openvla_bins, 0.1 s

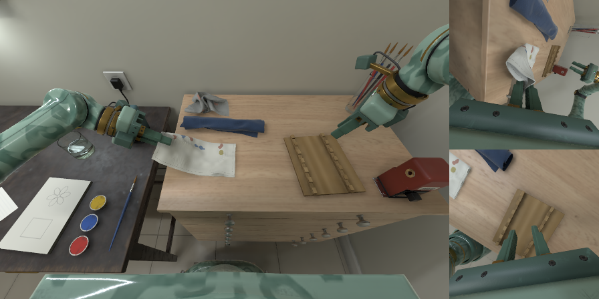R 297 -52 426, -19 41 89, 71 -57 42, 30. L -165 -20 467, 81 33 48, 58 -46 -67, 7. Base. Head 0 55. Camera 1282, 0 -57 -82

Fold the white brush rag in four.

128 128 128 128 128 128 70 133 123 121 128 124 131 12 128 128 128 128 128
